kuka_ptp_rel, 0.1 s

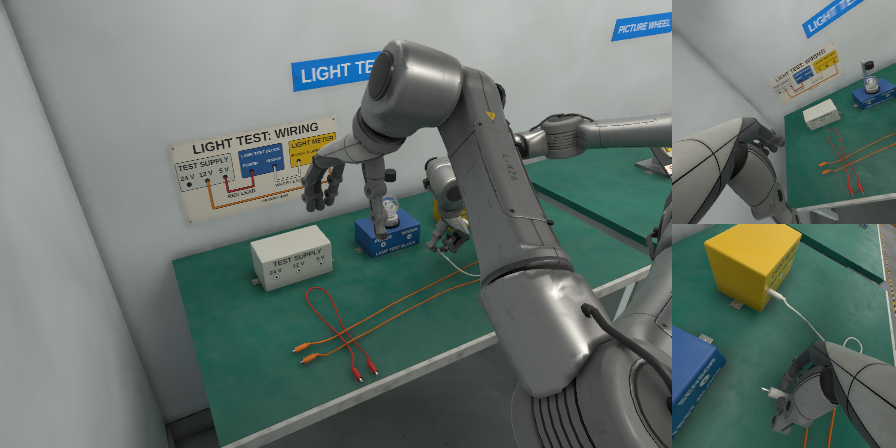R joints 70 22 -75 68 -111 88 -4, 627 2 43, 28 37 -89, -35 -82 -45, 0, tips 18 40 121, 22 61 123, 7 49 68, -11 47 60. L joints -15 90 49 127 91 -86 34, 448 506 453, 0 0 -100, -100 0 0, 104, tips 9 10 133, 25 -112 135, 7 -113 135, -11 -113 131. Torso joints 767. Base. Camera 46 898 777, 64 -57 -52, -68 -73 -4

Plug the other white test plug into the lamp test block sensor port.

R: PTP_REL {A1 0.01, A2 -0.85, A3 0.15, A4 -1.48, A5 -0.06, A6 -0.88, A7 -0.91}
R: GRIP(0.4)
R: SET_thumb({thumb_x 0.5, thumb_y 2.3, thumb_z -1.5})
R: SET_index({index_x 0.9, index_y -2.5, index_z -1.8})
L: PTP_REL {A1 -0.02, A2 -0.05, A3 -0.03, A4 -0.08, A5 -0.02, A6 0.02, A7 -0.11}
